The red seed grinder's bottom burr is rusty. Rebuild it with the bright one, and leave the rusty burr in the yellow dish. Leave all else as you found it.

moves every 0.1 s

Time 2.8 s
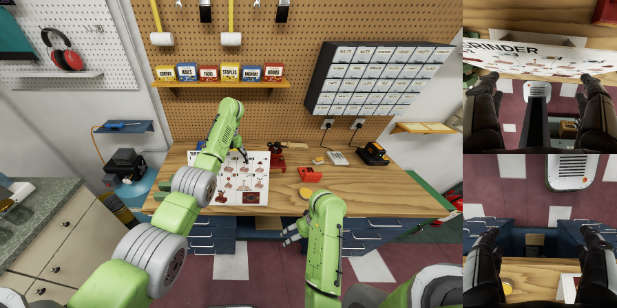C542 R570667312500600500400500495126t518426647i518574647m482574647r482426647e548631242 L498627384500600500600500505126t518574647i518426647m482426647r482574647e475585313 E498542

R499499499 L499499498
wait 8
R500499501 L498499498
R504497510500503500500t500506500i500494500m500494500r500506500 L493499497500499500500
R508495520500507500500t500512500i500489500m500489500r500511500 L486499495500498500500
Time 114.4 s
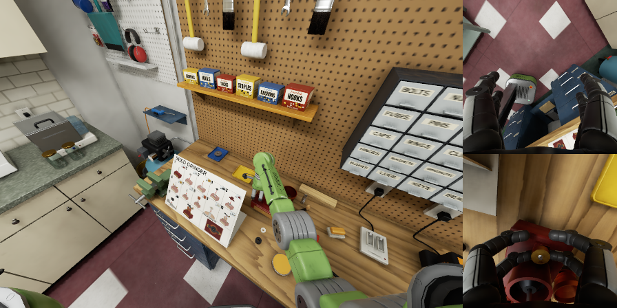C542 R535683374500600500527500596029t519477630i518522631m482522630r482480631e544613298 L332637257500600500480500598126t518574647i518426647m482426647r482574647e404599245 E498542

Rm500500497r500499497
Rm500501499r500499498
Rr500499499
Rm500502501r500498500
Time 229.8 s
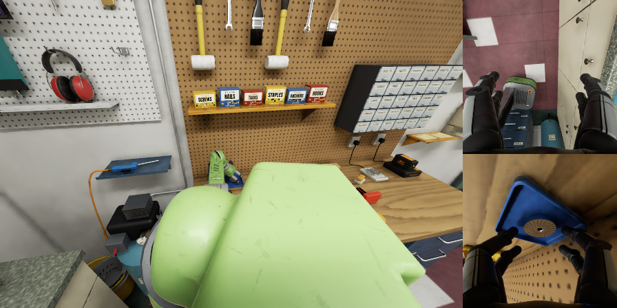C531 R503665453538583542426500567069t519458646i518543646m482542647r482458647e486605350 L452640063500600500400500491126t518574647i518426647m482426647r482574647e472601133 E414531

R504506503
hold
hold
Rt500503500i500497500m500497500r500503500
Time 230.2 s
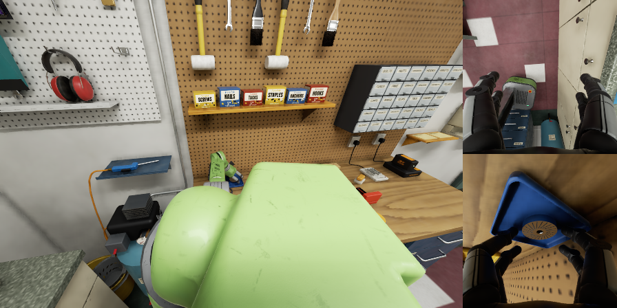C531 R504667454537583542425500567069t519458646i518542646m482542647r482459647e486604351 L452640063500600500400500491126t518574647i518426647m482426647r482574647e472601133 E414531

Rt500508500i500491500m500492500r500508500
Rt500512500i500488500m500488500r500512500
Rt500512500i500488500m500488500r500512500
Rt500504500i500497500m500497500r500503500
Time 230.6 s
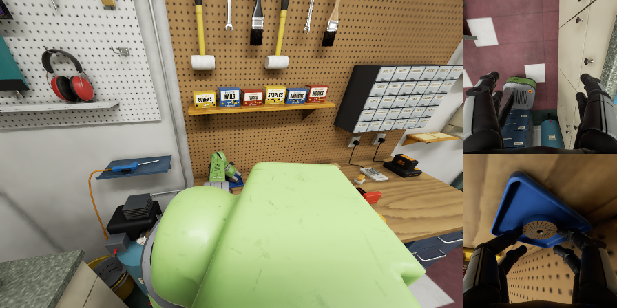C531 R504667454537583542425500567052t519466647i518535647m482531647r482469647e486604351 L452640063500600500400500491126t518574647i518426647m482426647r482574647e472601133 E414531

Rt500505498i500490498m500493498r500507498
Rt500512496i500480495m500485495r500515495
Rt500517495i500474493m500479493r500521493
hold
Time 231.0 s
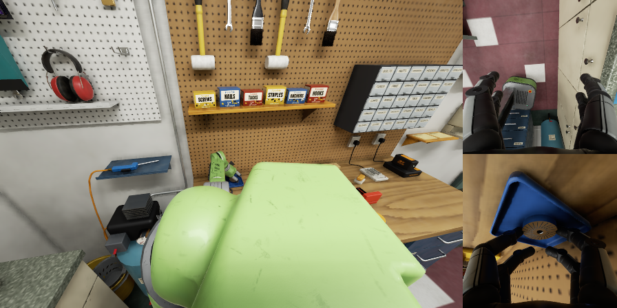C531 R504667454537583542425500567050t519467646i518533646m482514641r482487641e486604351 L452640063500600500400500491126t518574647i518426647m482426647r482574647e472601133 E414531

Rt499521495i500471492m500489497r500511497
Rm500495499
Rr500502500
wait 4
R500498499
hold
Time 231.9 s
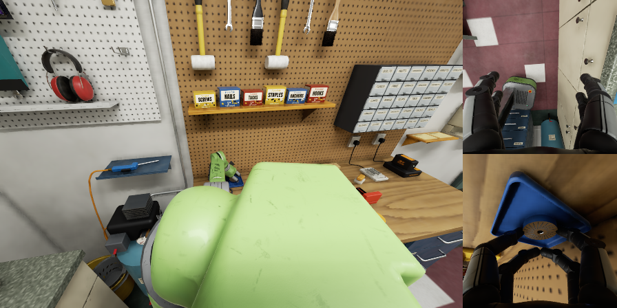C531 R504667454537583542425500567050t518468646i518534646m482507640r482493640e486604351 L452640063500600500400500491126t518574647i518426647m482426647r482574647e472601133 E414531

hold
hold
R501490499
R501481498500499500500
R500471497500498500500
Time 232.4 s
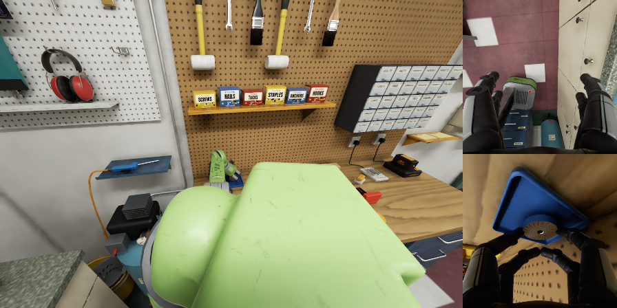C531 R504663453537583542425500566050t518468646i518534646m482507640r482493640e486604350 L452639063500600500400500491126t518574647i518426647m482426647r482574647e472601133 E414531

R500466495500496500500
R499460492500493500500
R498459487500490500500
R496458483500487500500t501519495i499470491m500499500r500501500
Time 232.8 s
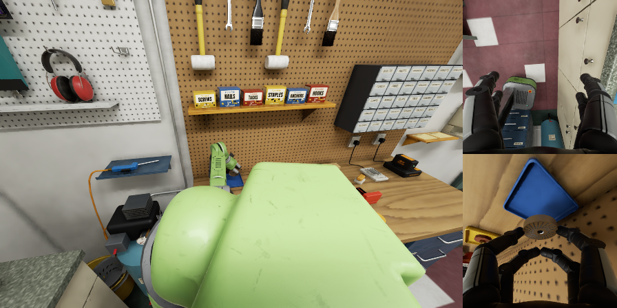C531 R503648451533582546419500559049t518468646i518534646m482507640r482493640e487605345 L452640063500600500400500491126t518574647i518426647m482426647r482574647e472601133 E414531

R496459480499486500500i499470491
R495460478499485500500i499470491
R495461477499483500500i499470492
R495463476499482500500i499470492
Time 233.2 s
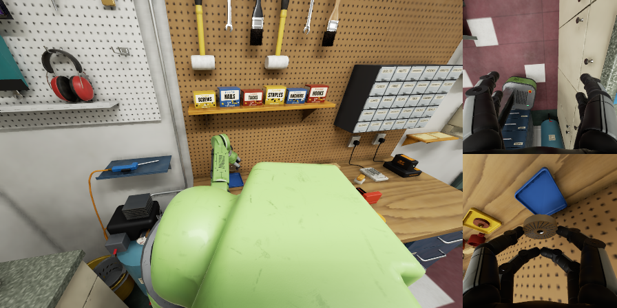C531 R501632442522582552408500539049t519468646i518534646m482507640r482493640e489606337 L452640063500600500400500491126t518574647i518426647m482426647r482574647e472601133 E414531

R495463475500482500500i499471492
R494464474500482501500i499471491
R494464473499482501500i499471491
R494465473499483500500i499470491
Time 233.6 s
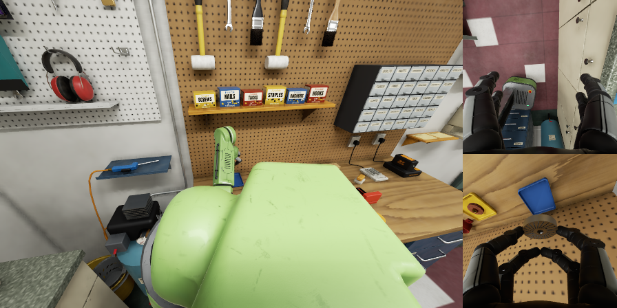C531 R498617432508582556401499515049t519468646i518534647m482507640r482493640e492605330 L452640063500600500400500491126t518574647i518426647m482426647r482574647e472601133 E414531

R493465473499483500500i499470491
R493466473499484500500i499471491
R493466473499485500500
R493468473499488500500i499470491
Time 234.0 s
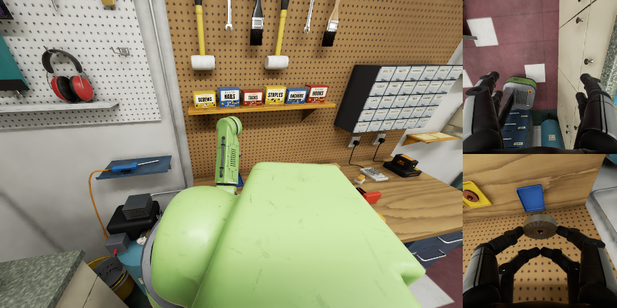C531 R495603421496582557400500492049t519468646i518534647m482507640r482493640e494601326 L452640063500600500400500491126t518574647i518426647m482426647r482574647e472601133 E414531

R494470475499490501500
R495476480499493501500
R496482485499495500500
R498490492
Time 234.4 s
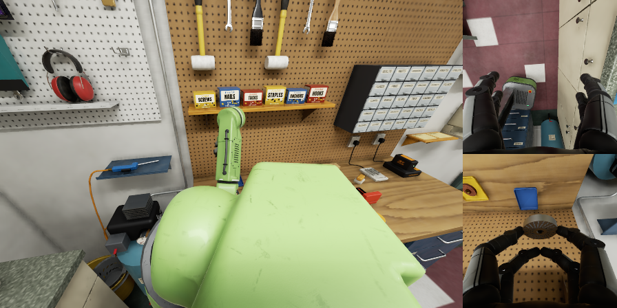C531 R492593412489582556402500482049t519468646i518534647m482507640r482493640e495595322 L452640063500600500400500491126t518574647i518426647m482426647r482574647e472601133 E414531

hold
R500500500
hold
hold
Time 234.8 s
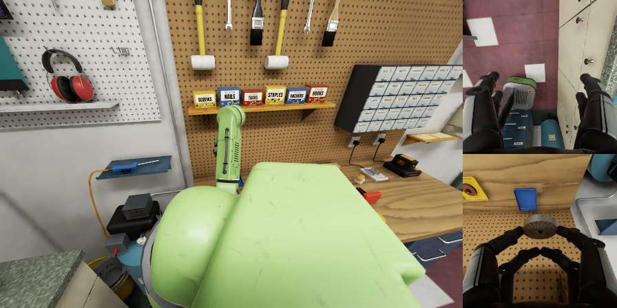C531 R492593411489583555402500481049t519468646i518534647m482507640r482493640e495595322 L452640063500600500400500491126t518574647i518426647m482426647r482574647e472601133 E414531

B495499499
B487496496
B477493493
B468491490
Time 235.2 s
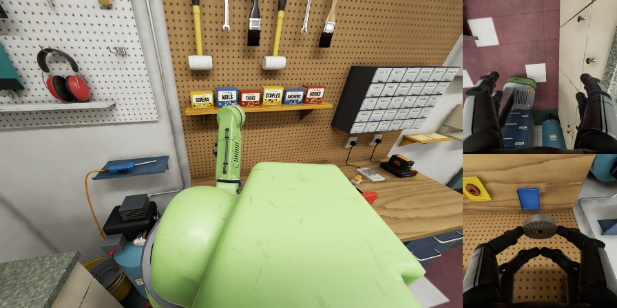C531 R493592412490582556402501481049t519468646i518534647m482507640r482493640e497595323 L453640063501600500400501491126t518574647i518426647m482426647r482574647e474601134 E414531

B459489487
B451487484
B445485483
B440483481
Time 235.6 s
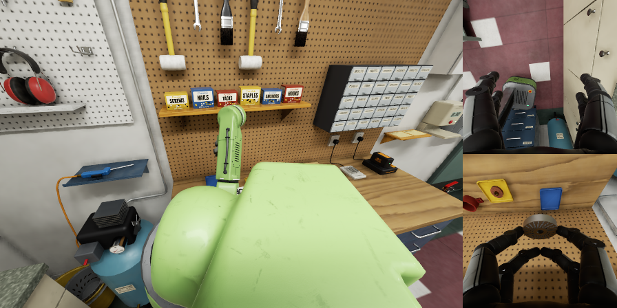C531 R493593411489583555402500481049t519468646i518534647m482507640r482493640e495595322 L453640063500600500400500491126t518574647i518426647m482426647r482574647e473601133 E414531

B436482480
B433482479
B431482479
B431482478
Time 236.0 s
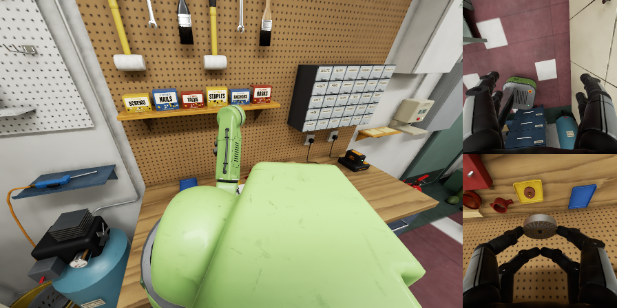C531 R492593411489583555402500481049t519468646i518534647m482507640r482493640e495595322 L453640063500600500400500491126t518574647i518426647m482426647r482574647e472601133 E414531

B433482479
B436482480
B441484482
B447485483
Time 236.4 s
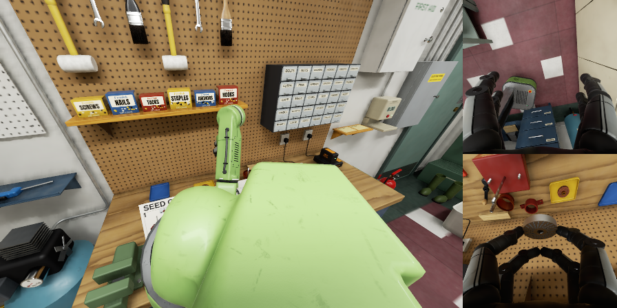C531 R492593411489583555402500481049t519468646i518534647m482507640r482493640e494595322 L452639063500600500400500491126t518574647i518426647m482426647r482574647e471601133 E414531

B453487485
B461489487
B469492490
B479494494
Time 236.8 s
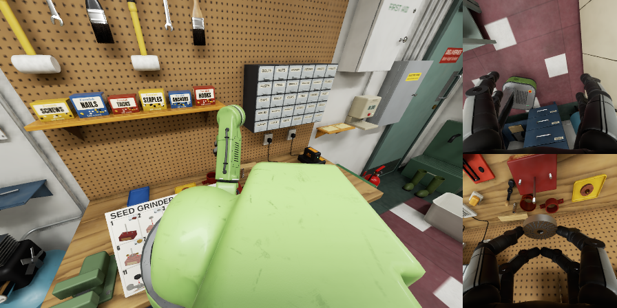C531 R492593411489583555402499481049t519468646i518534647m482507640r482493640e493595321 L452639063500600500400500491126t518574647i518426647m482426647r482574647e471601133 E414531

B488497497
B496497497
B496493494
B491485488
